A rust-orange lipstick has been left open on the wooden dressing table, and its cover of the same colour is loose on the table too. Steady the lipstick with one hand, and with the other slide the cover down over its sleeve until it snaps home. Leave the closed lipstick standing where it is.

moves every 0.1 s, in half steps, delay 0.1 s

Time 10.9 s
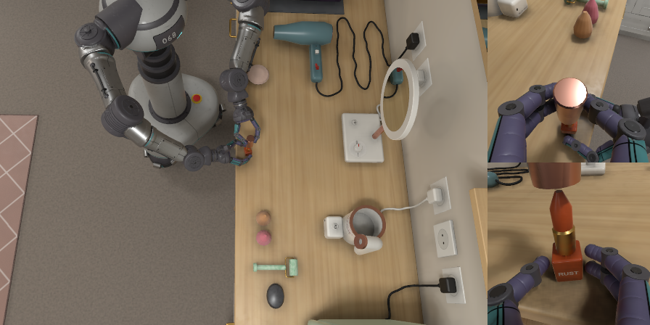C571 R519793356592529525526500403024t500481596i508516597m492516597e436749362 L520772357530556422405505468014t500514595i508489596m492488597e517734443

Rt500505500i500495500m500495500 L500508500
Rt500505500i500495500m500495500 L500506500
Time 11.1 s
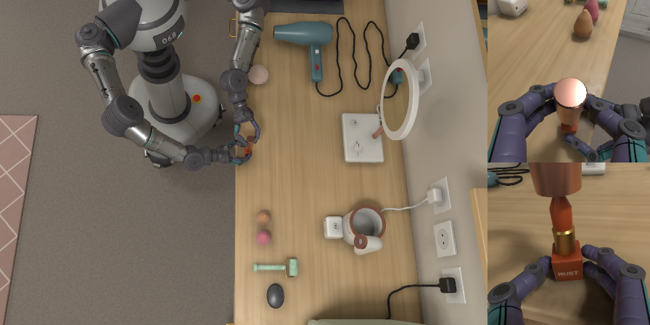C571 R519793356592529525526500403019t500483596i508514597m492514597e436749362 L520773357530556422405505468014t500514595i508489596m492488597e517735443

Rt500504499i500498499m500497499 L500504502
Rt500511496i500492497m500492497
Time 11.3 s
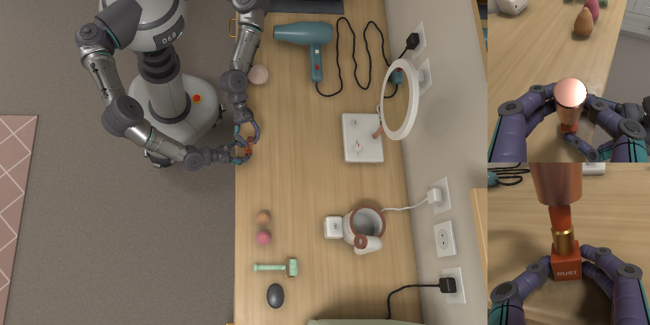C571 R519793356592529525526500403018t500484597i508513597m492513597e436749362 L520774357530556422405505468014t500514595i508489596m492488597e517735443

Rt500518491i500487494m500487494
Rt500519491i500486494m500486494 L498500500
